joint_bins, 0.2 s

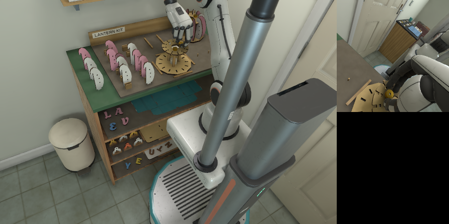R joints 6 36 76 -58 131 117, 566 -114 1010, 0 0 -100, -98 -18 0, 25, tips 21 43 177, 34 90 179, 8 89 178, -13 57 86, -31 58 77. Torso joints 533. Base. Camera -336 526 1699, 55 -37 -75, -49 -87 7

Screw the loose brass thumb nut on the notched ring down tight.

121 120 140 122 111 111 48 128 128 128 128 127 127 128 128 128 128 128 130 128 128 129 128 128 128 128
